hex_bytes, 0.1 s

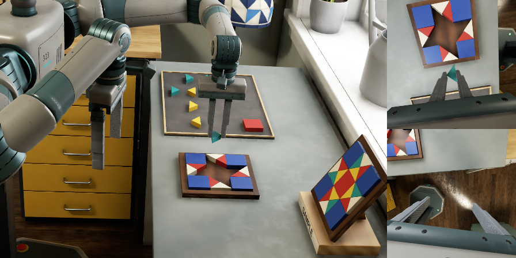R -133 740 1231, 0 100 0, -16 0 -99, 128. L 139 894 1614, 0 100 0, -100 0 -4, 27. Camera 967, 4 48 88, 100 -8 0

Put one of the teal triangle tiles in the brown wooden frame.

8008008008008008000008AA82982D8057FE7EED4E
